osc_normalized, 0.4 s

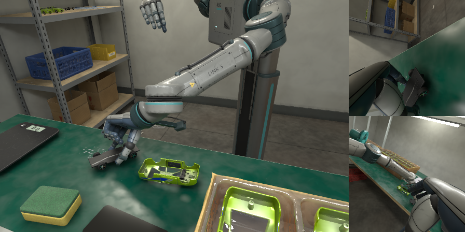R 436 74 282, -16 37 -92, 40 87 28, 93, tips 15 -10 122, 21 103 119, 4 105 123, -13 105 119, -28 101 98. L 708 383 24, 58 8 -81, -13 99 1, 25, tips 15 -14 122, 15 -75 123, 7 -34 78, -8 -30 71, -17 -31 63. Camera 750 894 392, -34 -81 -48, -91 40 -3

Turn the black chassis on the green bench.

[0.000, 0.000, 0.000, 0.000, 0.000, 0.000, -1.00, 0.000, 0.000, 0.000, 0.000, 0.000, 0.000, 0.000, 0.000, 0.000, 0.000, 0.000, 0.000, 0.000, 0.000, 0.000, -0.008, -0.005, -0.052, 0.000, 0.004, -0.025, 0.50, 0.000, 0.014, 0.001, -0.002, -0.013, 0.001, -0.006, -0.003, 0.018, -0.004, -0.001, 0.028, -0.005, -0.004, 0.019]
